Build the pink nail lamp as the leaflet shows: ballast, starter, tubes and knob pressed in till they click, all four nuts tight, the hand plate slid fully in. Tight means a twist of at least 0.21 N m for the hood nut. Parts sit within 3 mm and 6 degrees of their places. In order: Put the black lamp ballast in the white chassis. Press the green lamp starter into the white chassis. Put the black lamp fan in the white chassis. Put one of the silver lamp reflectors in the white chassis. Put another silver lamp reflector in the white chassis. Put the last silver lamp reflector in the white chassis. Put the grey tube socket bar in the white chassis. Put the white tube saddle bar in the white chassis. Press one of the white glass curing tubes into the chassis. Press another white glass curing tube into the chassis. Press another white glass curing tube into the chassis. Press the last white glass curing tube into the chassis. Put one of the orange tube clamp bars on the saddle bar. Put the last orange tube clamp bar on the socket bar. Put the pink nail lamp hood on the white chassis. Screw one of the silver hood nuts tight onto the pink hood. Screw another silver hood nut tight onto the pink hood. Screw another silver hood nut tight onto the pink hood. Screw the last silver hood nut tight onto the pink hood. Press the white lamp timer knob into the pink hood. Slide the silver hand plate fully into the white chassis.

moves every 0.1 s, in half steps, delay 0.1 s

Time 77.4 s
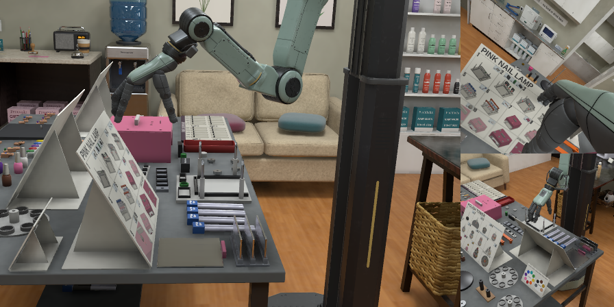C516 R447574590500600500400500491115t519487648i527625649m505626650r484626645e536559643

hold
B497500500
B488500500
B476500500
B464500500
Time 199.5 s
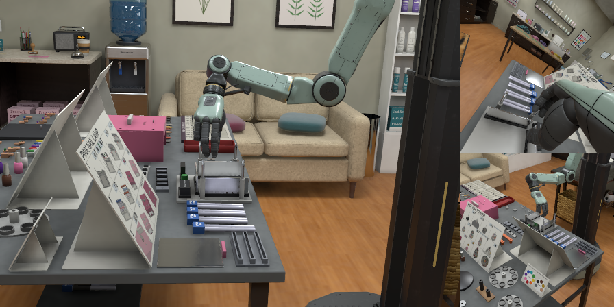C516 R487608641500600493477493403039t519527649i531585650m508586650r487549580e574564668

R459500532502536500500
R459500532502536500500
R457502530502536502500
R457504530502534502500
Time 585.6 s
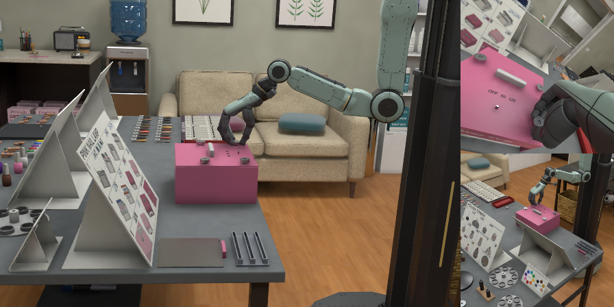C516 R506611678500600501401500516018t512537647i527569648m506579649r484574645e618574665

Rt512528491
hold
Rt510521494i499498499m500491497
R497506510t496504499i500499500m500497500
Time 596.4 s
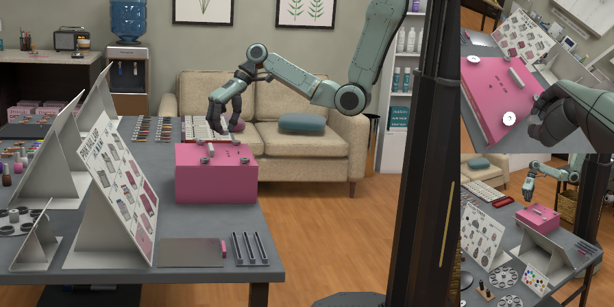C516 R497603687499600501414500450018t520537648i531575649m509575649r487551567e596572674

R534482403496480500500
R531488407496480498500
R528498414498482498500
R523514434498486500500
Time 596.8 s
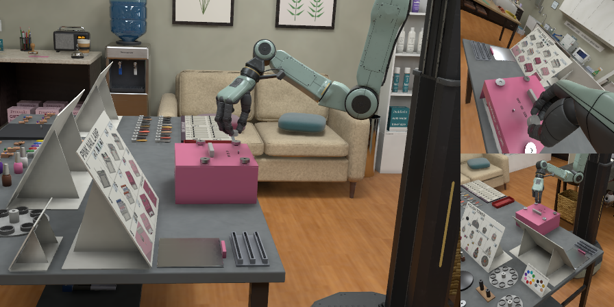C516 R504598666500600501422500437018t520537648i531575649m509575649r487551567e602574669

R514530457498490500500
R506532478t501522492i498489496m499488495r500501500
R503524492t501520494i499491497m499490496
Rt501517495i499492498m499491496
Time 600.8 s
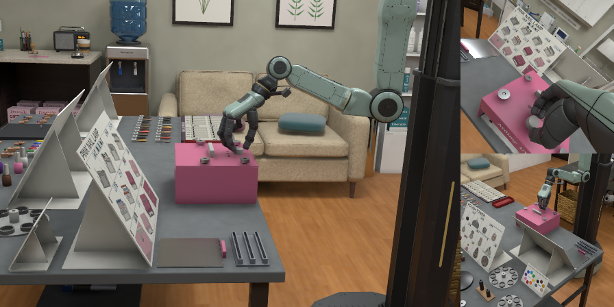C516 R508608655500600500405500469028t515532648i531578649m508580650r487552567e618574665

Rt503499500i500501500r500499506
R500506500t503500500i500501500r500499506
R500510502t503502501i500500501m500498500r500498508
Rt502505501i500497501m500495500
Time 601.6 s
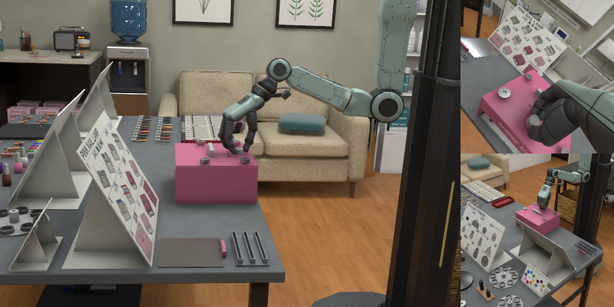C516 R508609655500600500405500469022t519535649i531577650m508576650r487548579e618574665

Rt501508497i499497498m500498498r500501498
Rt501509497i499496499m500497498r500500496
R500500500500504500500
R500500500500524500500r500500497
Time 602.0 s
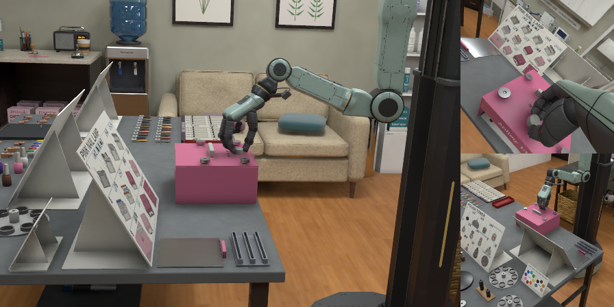C516 R508609655500600500405500469021t520537648i531577650m508576650r487548577e618574665

R500500500500546500500r500500497
R500498500500554502500r500500497
R500498500500548502500t501507499r500501497
R498500500500514500500r500501497
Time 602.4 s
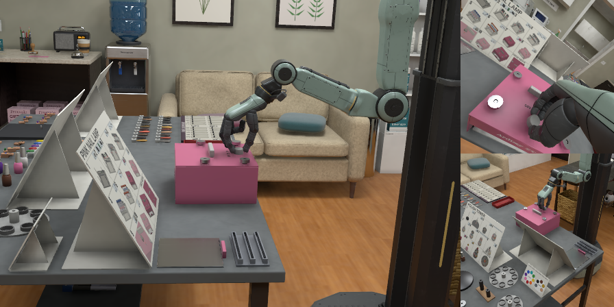C516 R508609655500600499400500502020t518536648i531577650m508576650r487548573e621574666

R498500500500478500500
R500500500500462500500t504508498r500501497
R500500500500460500500
R500500500500476500500
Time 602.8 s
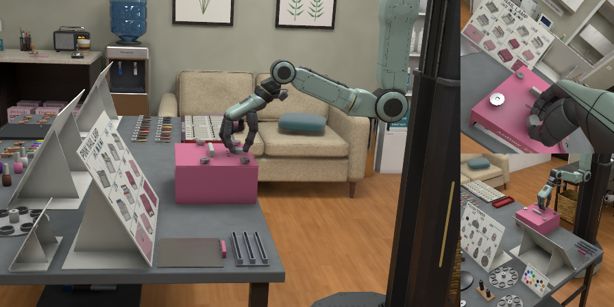C516 R508609655500600500401500487020t519536649i531577650m508575649r487550569e621574666

R500500500500492500500i499495498r500502498
hold
hold
Rt502510498i499494499m500497499r500500501
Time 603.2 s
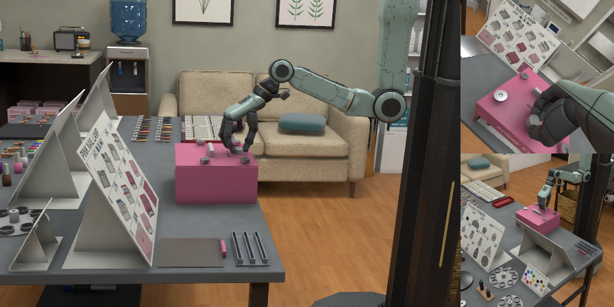C516 R508609655500600500402500480020t519536648i531577650m508575649r487552567e620574665

Rt503518495i499489497m500493497r500499502
R500504498t504527491i498485495m499489495
R500508498m499489495
R500510498m499489496r500500499
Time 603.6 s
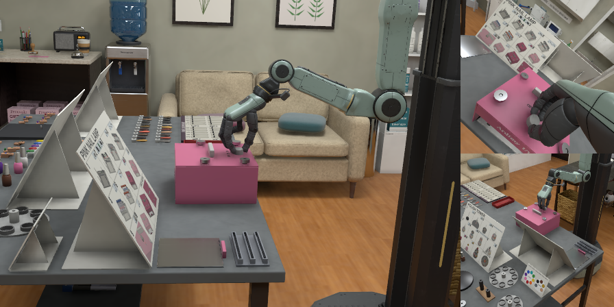C516 R508610655500600500402500480018t519538648i531576650m508574649r487551569e620574665

R500510500t504527491i498486496m500489496
hold
hold
R500504498
R500498498
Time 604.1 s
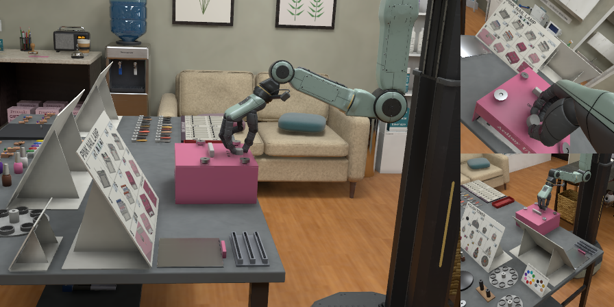C516 R508610656499600500402499480018t519537648i532576650m507573649r487551568e620574665

R498496498
R498496498
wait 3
R498498498t502514496i498493498m500495498
R498500498t500501500i500499500m500499500
Rt500499500i500501500m500501500
Rm500501500
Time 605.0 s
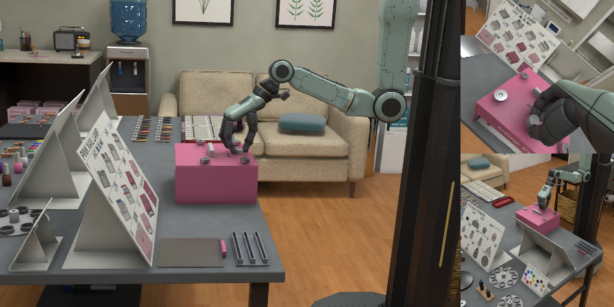C516 R508610655500600500402500480020t519536649i531576650m507574650r487551568e620574665

Rt500500499i500501500m500501500
Ri500501500m500502500
Rt501497500i500505500m500505500
Rt501497500i500504500m500506500
Ri500502500m500503500
Rt500498500i500501500m500502500r500498504
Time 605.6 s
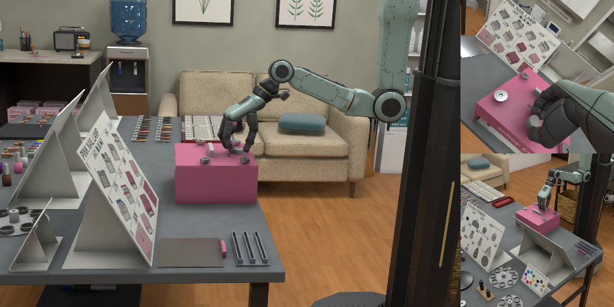C516 R508610655500600500402500480028t519532649i532581650m507579650r487551568e620574665

Rt500498500m500502500r500499506
R502496500i499501500m501502500r500499506
R502484500r500499507
R500472500r500499506
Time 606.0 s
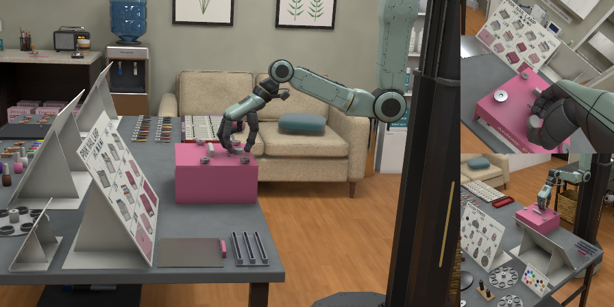C516 R508609655500600500402500480032t519530649i531582650m508582650r487550573e620574665

R498460500r500499504
R500460500
R500474500r500500501
R500486500
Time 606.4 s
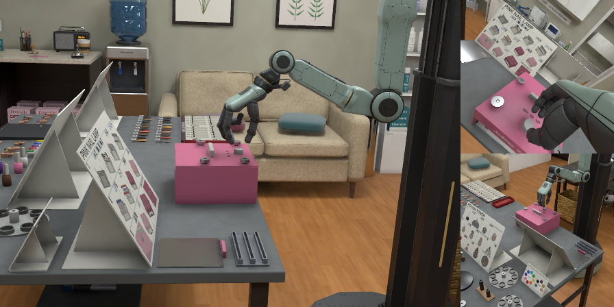C516 R508601655499600500402499480033t519530649i531582650m508582650r487548579e617574665

hold
hold
hold
B500500499
B500500496
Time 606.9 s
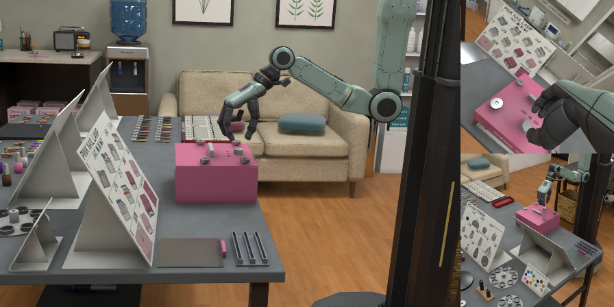C516 R508600655500600500402500480033t519530649i531582650m508582650r487549580e617574665

B500500491
B500500486
B500500482
B500500477
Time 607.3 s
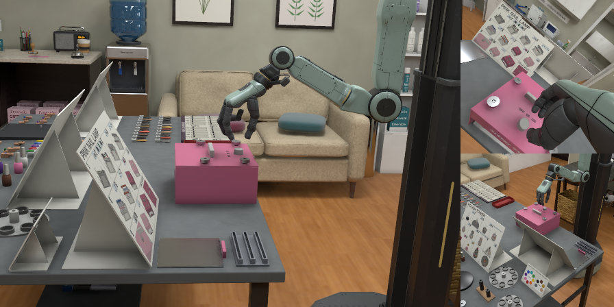C516 R508600658500600500402500482033t519530649i531582650m508582650r487549580e616574666

R500500502 B500500472
B500500468
B500500465
B500500460
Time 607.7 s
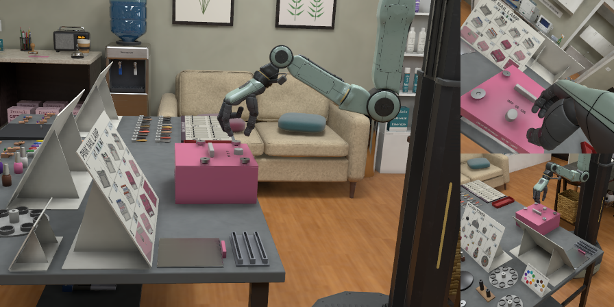C516 R507600669500600500400500490033t519530649i531582650m508582650r487549580e616574667

B500500456
B500500453
B500500450
B500500447
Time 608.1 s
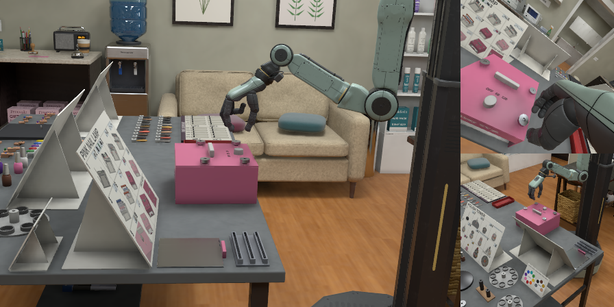C516 R509600686500600500400500504033t519530649i531582650m508582650r487549580e616574670

R500500502 B500500443
B500500440
B500500438
B499500437
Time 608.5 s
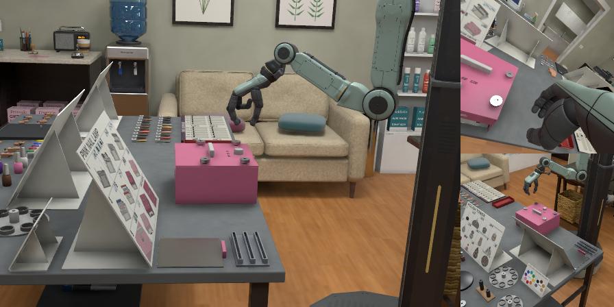C516 R514600709500600500402500521033t519530649i531582650m508582650r487549580e617574673

B499500435
R502498499500502500500 B500500433
B500500432
B500500432
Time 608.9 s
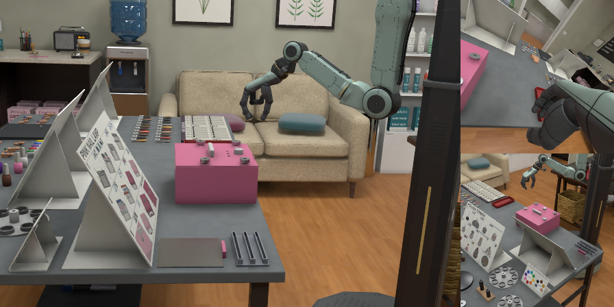C516 R525600732499600500409500541033t519530649i531582650m508582650r487549580e619574676

B500500432
R500500500 B500500431
B500500431
B500500432
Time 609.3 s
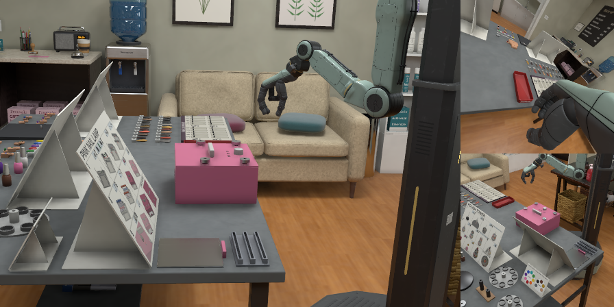C516 R542600754500600500420500560033t519530649i531582650m508582650r487549580e621574680

B500500433
B500500433
B500500435
B500500437
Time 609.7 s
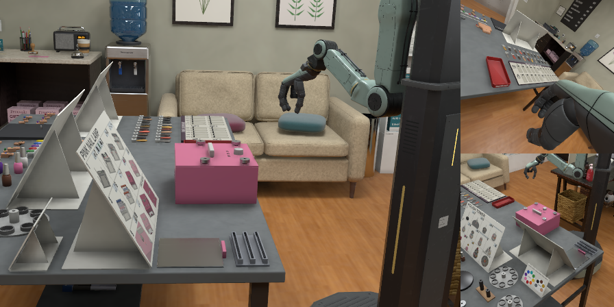C516 R562600772499600500434500576033t519530649i531582650m508582650r487549580e624574682

B500500440
B500500442
B500500444
B500500448
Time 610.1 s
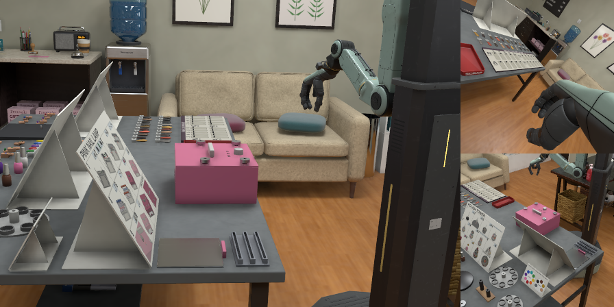C516 R583600784499600500450500587033t519530649i531582650m508582650r487549580e627574684

B500500451
B500500454
R498500499 B500500458
B500500462
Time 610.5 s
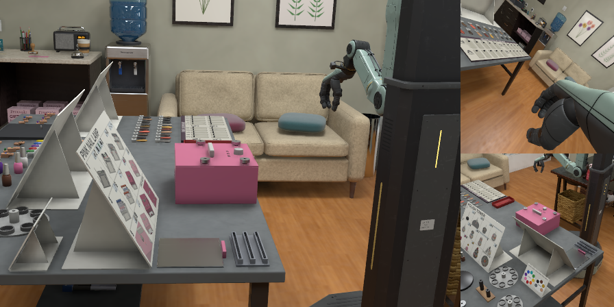C516 R602600791499600500464500593033t519530649i531582650m508582650r487549580e630574685

B500500466
B500500470
B500500474
B500500479
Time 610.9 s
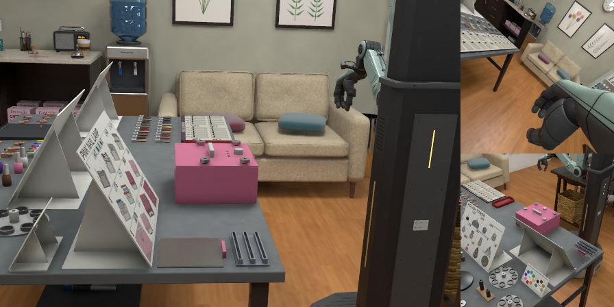C516 R615600794499600500475500597033t519530649i531582650m508582650r487549580e632574686

B500500484
R498500500500498500500 B500500488
B500500493
B499500497
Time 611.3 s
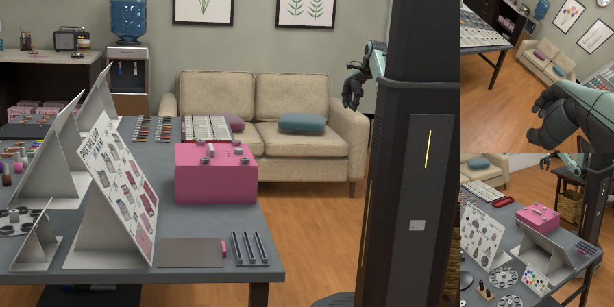C516 R622600794499600500479500598033t519530649i531582650m508582650r487549580e633574686

B495500500
B487500501
B478500500
B471500500
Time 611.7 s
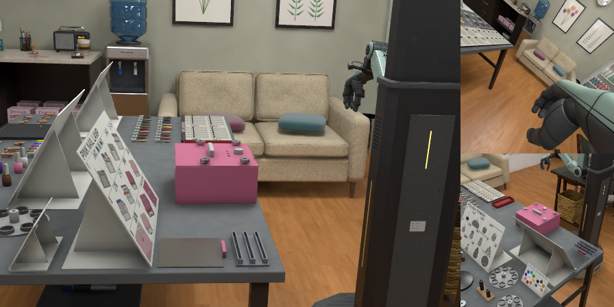C516 R623600792499600500479500598033t519530649i531582650m508582650r487549580e633574683

B464500500
B457500499
B451500499
B447500500
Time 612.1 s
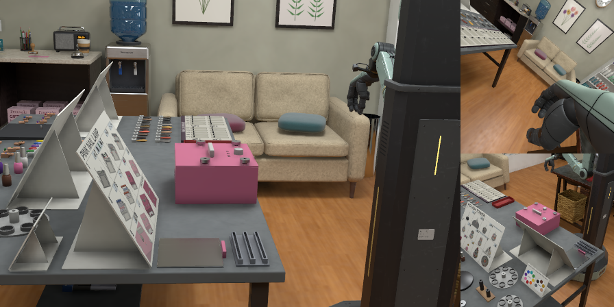C516 R624600776499600500479500598033t519530649i531582650m508582650r487549580e635574668

B444500500
B441500499
B440500499
B440500500
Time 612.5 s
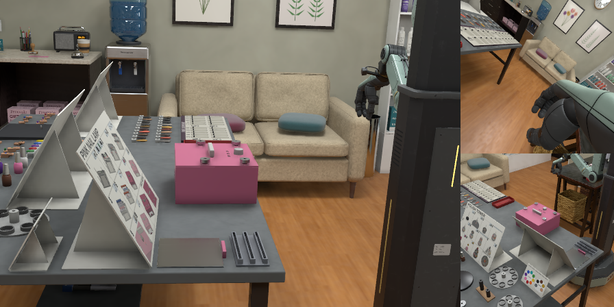C516 R627600751499600500480500598033t519530649i531582650m508582650r487549580e637574643

B441500500
B443500500
B447500500
B453500500
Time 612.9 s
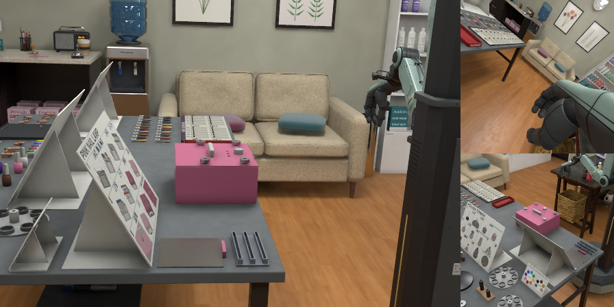C516 R630600725499600500480500598033t519530649i531582650m508582650r487549580e640574616

B458500500
B465500500
B472500500
B480500499
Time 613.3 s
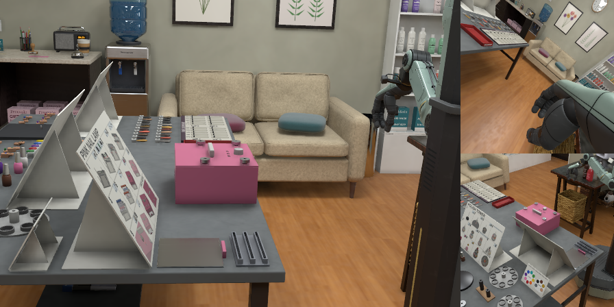C516 R631600706499600500480499598033t519530649i531582650m508582650r487549580e642574597

B488500500
hold
hold
R486502497500498500500t500501500i500499500 B500500500
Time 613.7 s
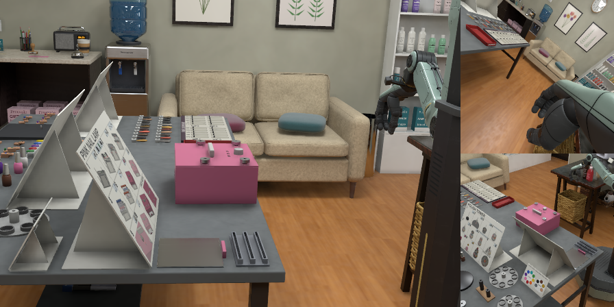C516 R632599700499600500480499598033t519530649i531582650m508582650r487549580e642574591

R469502485500494500500t500504500i500496500m500496500
R447502469502488502500t500507500i500495500m500492500
R426504459502484502500t500504500i500495500m500495500
R412506455502480502500t500504500i500495500m500495500
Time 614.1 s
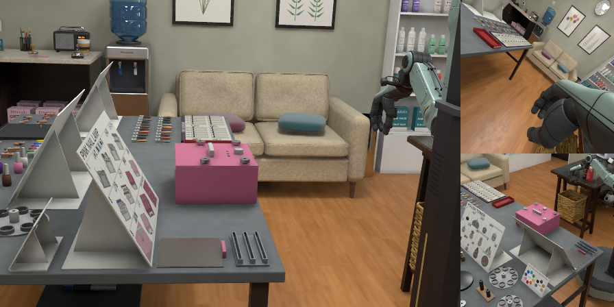C516 R625600696499600501475499597026t519533649i531579650m508578650r487549580e642574588

R408506453502478504500t500503500i500495500m500496500
R411506449502480504500t500504500m500497500
R411506445502480504500t500502499
R411506443501478506500t501509497i499495498m500495498r500500497
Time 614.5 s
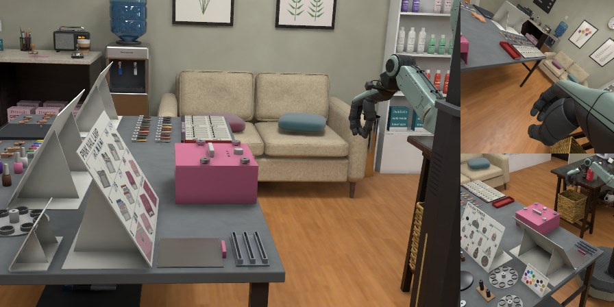C516 R605601686498600502461497592016t519538649i531573650m508573650r487549580e646574581

R411508441501478506500t500499500i500499500m500499500r500499500
R413506439501478506500t500503499i500498499m500498499r500500499
R416506438500478504500t501507498i500496499m499497499r500501497
R416506436502478504500t501512497i499494498m499495498r500500496
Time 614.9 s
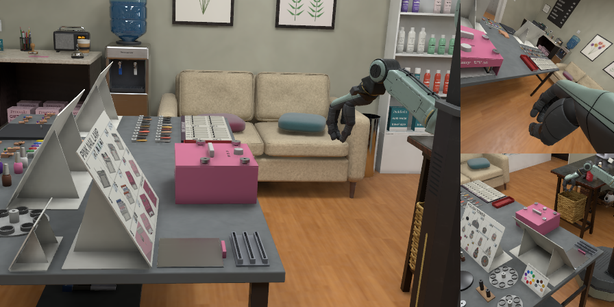C516 R586603673495600503446494584010t520541647i530571649m508570649r487548579e651573578

R416508434501478506500t501508498i499496499m500497499r500500496
R420508432499478506500t499492503i501505502m501505502r500499504
R422506430500476504500r500500505
R423506426501476506500t499491503
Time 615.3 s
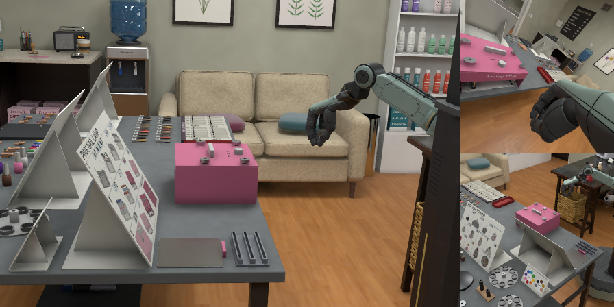C516 R567604658492600504433492574000t520549646i530567648m508567648r487548575e656573580

R425506424501478506500i500502500
R427506423500478504500
R429506423500478504500
R431506421500478504500
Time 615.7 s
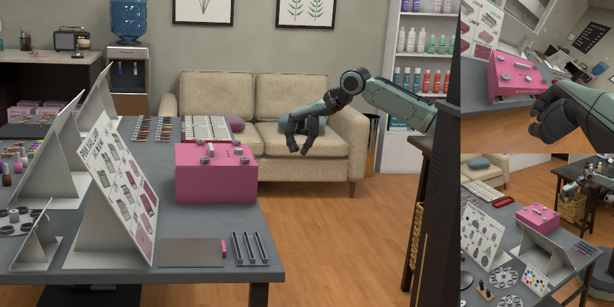C516 R550605641490599504421489561012t519540649i531572650m509572650r487548580e657573585

R434506417500476504500
R436506415499476506500
R438506414499478506500
R440506412500478504500
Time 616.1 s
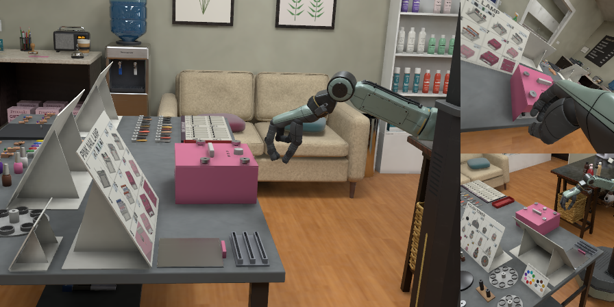C516 R535607623487599503412487546013t519540649i531572650m509572650r487548580e653574590

R442506412500478504500
R444506410502478504500
R449506409502476504500
R451504407500478504500
